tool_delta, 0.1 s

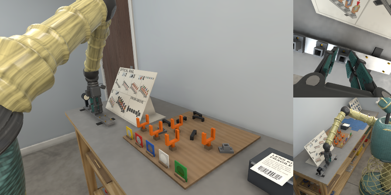R -338 376 1051, -1 100 -1, 59 0 -81, 36. Base. Camera 1284, -2 30 95, 100 8 0

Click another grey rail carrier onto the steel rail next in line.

R500500491 B500500500
